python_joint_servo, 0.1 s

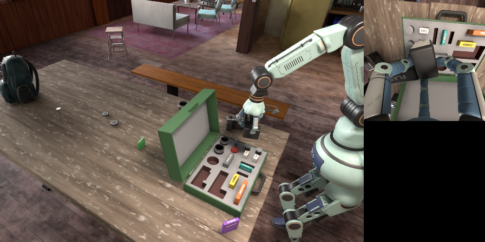R joints -10 14 106 -2 53 -31, 439 77 242, 0 -1 -100, 74 68 -1, 47, tips 0 -31 147, 29 17 146, -26 15 146. Torso joints 275. Base. Camera 614 979 921, 12 -79 -60, -99 -17 1
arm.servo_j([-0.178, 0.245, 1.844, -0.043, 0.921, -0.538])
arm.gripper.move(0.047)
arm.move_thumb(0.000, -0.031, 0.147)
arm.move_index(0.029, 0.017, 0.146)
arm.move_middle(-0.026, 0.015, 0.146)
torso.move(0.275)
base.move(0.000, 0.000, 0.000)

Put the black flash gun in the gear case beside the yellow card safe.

arm.servo_j([-0.267, 0.348, 1.708, -0.051, 0.958, -0.394])
arm.gripper.move(0.032)
arm.move_thumb(0.001, -0.010, 0.138)
arm.move_index(0.006, 0.000, 0.136)
arm.move_middle(-0.004, 0.001, 0.135)
